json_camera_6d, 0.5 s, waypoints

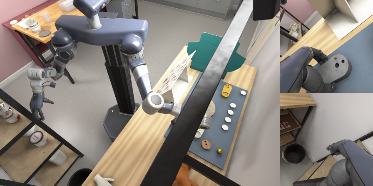R -577 109 980, 6 59 81, -22 79 -56, 96, tips 15 -12 123, 21 106 124, 4 106 125, -13 107 122, -28 104 102. L 264 225 1046, 4 62 79, 84 41 -36, 49, tips 16 -15 124, 24 -79 125, 7 -79 125, -9 -40 59, -21 -40 54. Base. Camera 1021, -6 -59 -80
{"right": {"position": [-0.577, 0.109, 0.980], "rotation": [0.973, 0.147, -0.179, -0.224, 0.795, -0.564], "gripper": 0.096, "thumb": [0.015, -0.012, 0.123], "index": [0.021, 0.106, 0.124], "middle": [0.004, 0.106, 0.125], "ring": [-0.013, 0.107, 0.122], "little": [-0.028, 0.104, 0.102]}, "left": {"position": [0.264, 0.225, 1.046], "rotation": [0.545, -0.673, 0.501, 0.838, 0.408, -0.362], "gripper": 0.049, "thumb": [0.016, -0.015, 0.124], "index": [0.024, -0.079, 0.125], "middle": [0.007, -0.079, 0.125], "ring": [-0.009, -0.040, 0.059], "little": [-0.021, -0.040, 0.054]}, "base": [0.000, 0.000, 0.000]}

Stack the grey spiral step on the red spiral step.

{"right": {"position": [-0.577, 0.109, 0.980], "rotation": [0.973, 0.147, -0.179, -0.224, 0.794, -0.565], "gripper": 0.096, "thumb": [0.015, -0.012, 0.123], "index": [0.021, 0.106, 0.124], "middle": [0.004, 0.106, 0.125], "ring": [-0.013, 0.107, 0.122], "little": [-0.028, 0.104, 0.102]}, "left": {"position": [0.264, 0.162, 0.991], "rotation": [0.567, -0.661, 0.492, 0.823, 0.428, -0.373], "gripper": 0.034, "thumb": [0.018, -0.047, 0.116], "index": [0.023, -0.062, 0.122], "middle": [0.006, -0.061, 0.120], "ring": [-0.010, -0.042, 0.057], "little": [-0.021, -0.042, 0.051]}, "base": [0.000, 0.000, 0.000]}
